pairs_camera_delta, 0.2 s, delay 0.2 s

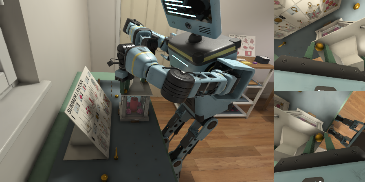R 50 -73 989, -9 86 51, 67 -33 67, 31. L -64 -6 860, -8 85 51, 54 -40 74, 31. Base. Camera 1514, 8 -86 -51

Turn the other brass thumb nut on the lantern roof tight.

R: position x=+0 y=+0 z=+0 rotation rx=+4.2 ry=-42.8 rz=-25.6 | L: position x=+0 y=-1 z=+0 rotation rx=+4.1 ry=-42.7 rz=-25.6
